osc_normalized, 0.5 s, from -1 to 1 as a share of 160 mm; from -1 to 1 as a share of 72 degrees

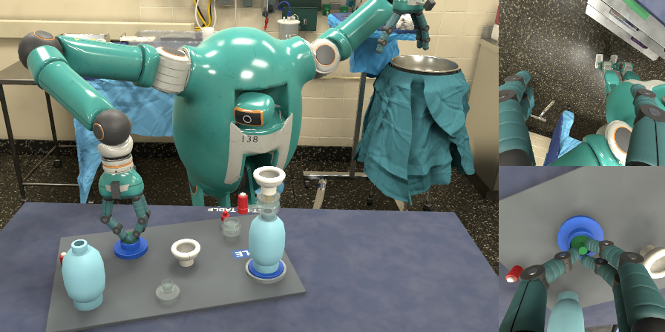R 392 -445 54, 11 1 -99, 44 90 6, 2, tips 0 -11 146, 12 12 148, -12 6 145. L 256 357 360, 0 -1 -100, 0 -100 1, 126, tips 0 75 145, 12 -74 147, -12 -74 147. Base. Camera 1297 -594 647, -81 39 -44, 43 91 1

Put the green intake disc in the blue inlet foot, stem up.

[0.122, -0.090, 0.249, 0.000, 0.014, -0.054, 0.58, 0.000, -0.098, 0.004, 0.000, 0.096, -0.001, 0.000, 0.107, 0.006, 0.000, 0.000, 0.000, 0.000, 0.000, 0.000, -1.00, 0.000, 0.000, 0.000, 0.000, 0.000, 0.000, 0.000, 0.000, 0.000, 0.000, 0.000, 0.000]
